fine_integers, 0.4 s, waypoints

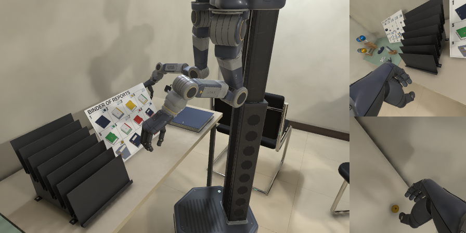R 397 -502 79, 0 0 -100, 97 -25 0, 42, tips 14 19 124, 21 75 126, 4 75 126, -13 76 122, -28 78 109. L 344 301 241, 0 0 -100, -97 -26 0, 20, tips 15 -29 124, 21 -64 126, 4 -64 125, -12 -65 122, -28 -67 109. Base. Camera 325 1039 739, -7 -88 -47, -100 8 -1
39721,-50186,7942,24859,19184,-23,4151,1448,1852,12421,2079,7514,12585,357,7492,12576,-1271,7593,12179,-2788,7811,10910,34378,30071,24077,24929,-19096,-48,1994,1507,-2943,12425,2099,-6425,12553,409,-6448,12533,-1250,-6497,12171,-2765,-6721,10916,0,0,0

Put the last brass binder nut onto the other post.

39486,-50147,3100,24856,19169,11,4113,1548,1953,12421,2079,7415,12485,355,7497,12573,-1271,7493,12179,-2788,7711,10910,34312,30068,24097,24941,-19093,-36,1941,1511,-2975,12439,2096,-6473,12552,411,-6403,12550,-1251,-6493,12174,-2759,-6708,10914,0,0,0
